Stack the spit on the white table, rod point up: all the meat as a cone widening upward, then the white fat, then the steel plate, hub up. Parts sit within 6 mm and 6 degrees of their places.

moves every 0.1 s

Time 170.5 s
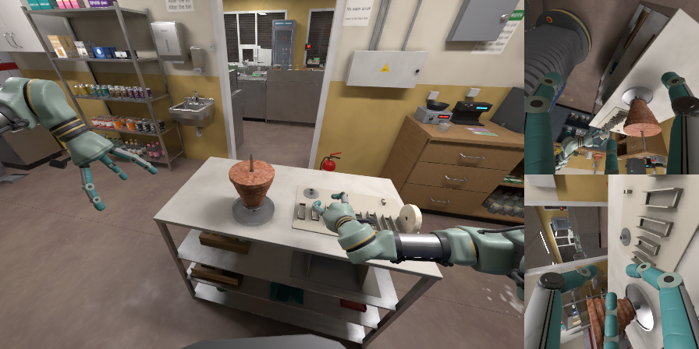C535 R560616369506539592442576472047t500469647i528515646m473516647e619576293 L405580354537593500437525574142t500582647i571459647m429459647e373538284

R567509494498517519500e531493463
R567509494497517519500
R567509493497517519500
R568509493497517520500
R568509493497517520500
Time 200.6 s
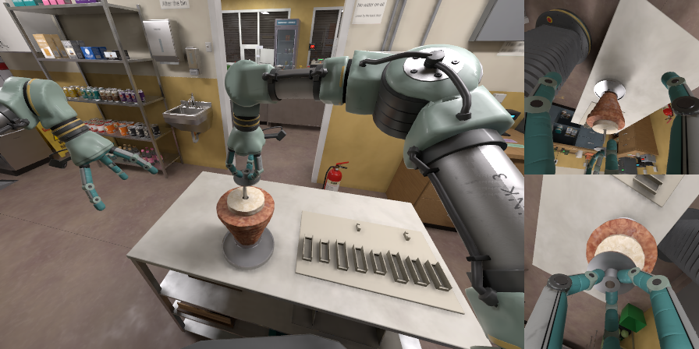C535 R488577361495599515472513405020t500481645i514509645m484509646e551514314 L406580353537593500437525574142t500582647i571459647m429459647e374538284

hold
hold
hold
hold
R501498498
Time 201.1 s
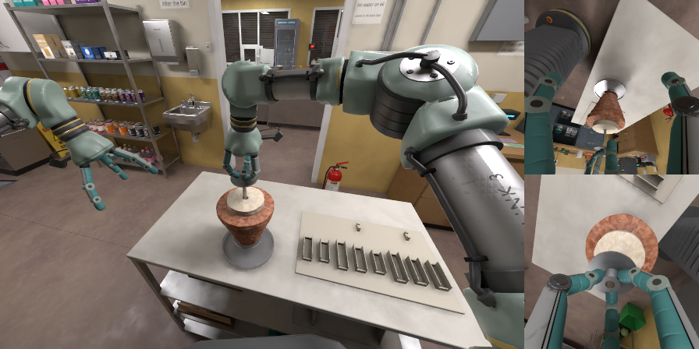C535 R486577361494599514472512405020t500481645i514509645m484509646e550514314 L406579353537593500437525574142t500582647i571459647m429459647e374538284

hold
hold
R502498497
hold
hold
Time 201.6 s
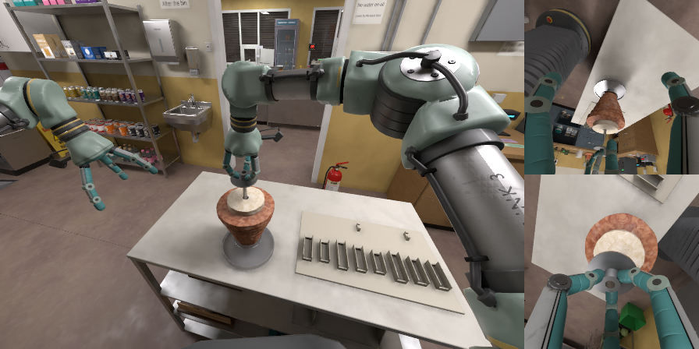C535 R486577361494599514472512405020t500481645i514509645m484509646e550514314 L406580353537593500437525574142t500582647i571459647m429459647e374538283

hold
hold
R501503498498500500500
R501509498496500501500
R501516498
R501520499497500501500
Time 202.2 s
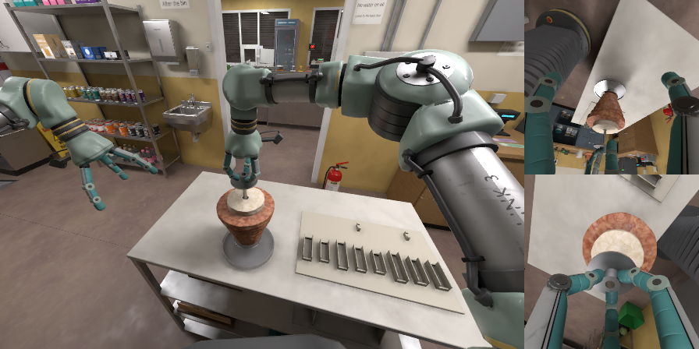C535 R486579360493599512472509404020t500481645i514509645m484509646e550516315 L406580353537593500437525574142t500582647i571459647m429459647e374538284

R501522499
R501523499
R501525498m538480466
R501525499
R501523498
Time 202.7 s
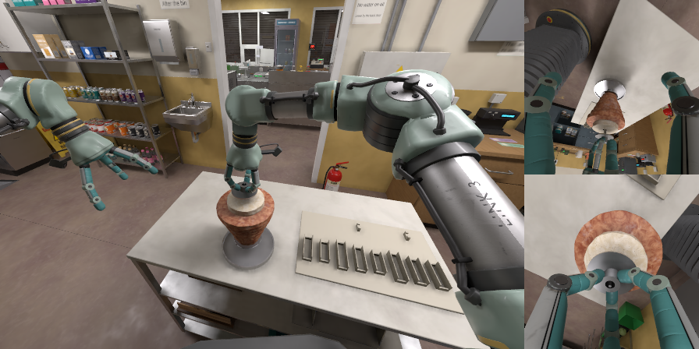C535 R486589360493599510472508404020t500481645i515509645m485509646e550521317 L406580353537593500437525574142t500582647i571459647m429459647e374538283

R501519499e497512505
hold
R501505498
hold
hold
